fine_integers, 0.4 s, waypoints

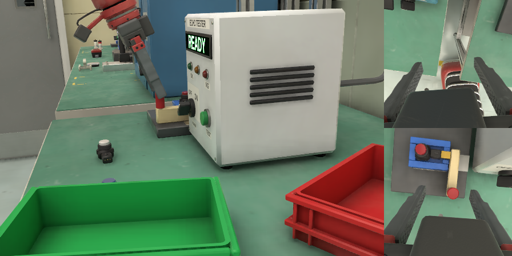R 689 -189 92, 36 -9 -93, -25 -97 0, 68. L 708 88 237, 0 0 -100, 0 -100 0, 80. Camera 388 -895 234, 45 85 -28, 88 -48 -4
68933,-18869,9192,30145,-3746,5783,6812,70787,8795,23689,31410,5,-64,8000

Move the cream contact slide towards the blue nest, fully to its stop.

66142,-18467,15923,30213,-3725,5653,7980,70672,8630,23741,31423,26,-55,8000
